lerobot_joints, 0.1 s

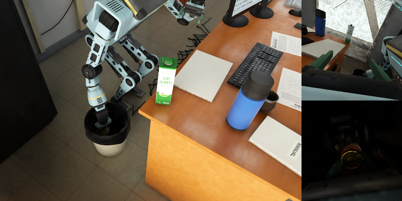R joints 21 21 -4 44 -141 28 -11, 130 -439 118, -2 0 -100, -24 -97 1, 60. L joints 60 37 -5 143 -85 58 -13, 406 93 884, 21 -98 -7, -98 -21 7, 110. Torso joints 180. Camera 883 -1100 1573, -33 57 -75, 83 55 5
{"right_j1.pos": 20.7, "right_j2.pos": 20.5, "right_j3.pos": -4.3, "right_j4.pos": 44.1, "right_j5.pos": -140.8, "right_j6.pos": 28.5, "right_j7.pos": -10.6, "right_grip.pos": 55, "left_j1.pos": 59.5, "left_j2.pos": 36.6, "left_j3.pos": -5.4, "left_j4.pos": 143.4, "left_j5.pos": -84.6, "left_j6.pos": 57.9, "left_j7.pos": -12.9, "left_grip.pos": 100, "t1.pos": 179.6}

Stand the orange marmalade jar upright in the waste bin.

{"right_j1.pos": 22.3, "right_j2.pos": 20.2, "right_j3.pos": -4.9, "right_j4.pos": 41.0, "right_j5.pos": -139.1, "right_j6.pos": 27.2, "right_j7.pos": -12.6, "right_grip.pos": 46, "left_j1.pos": 59.5, "left_j2.pos": 36.6, "left_j3.pos": -5.4, "left_j4.pos": 143.4, "left_j5.pos": -84.5, "left_j6.pos": 57.9, "left_j7.pos": -13.0, "left_grip.pos": 100, "t1.pos": 179.6}
